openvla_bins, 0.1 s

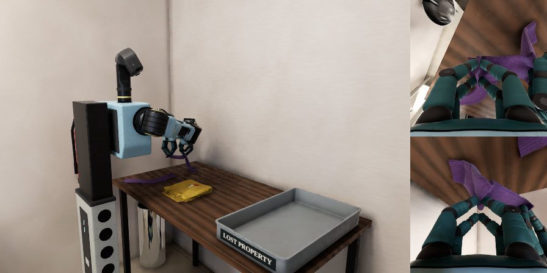R -127 97 1789, -15 79 60, -95 5 -30, 0, tips 18 -6 132, 19 11 132, -19 6 132, -19 -5 132. L -228 106 1803, 0 98 18, 96 5 -27, 0, tips 18 9 132, 19 -8 132, -19 -10 132, -19 6 132. Base. Camera 562, 0 -98 -18

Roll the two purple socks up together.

128 126 127 128 128 128 0 128 128 128 128 128 128 128 128 128 128 128 128 128 126 128 128 128 128 0 128 128 128 128 128 128 128 128 128 128 128 128 128 128 128
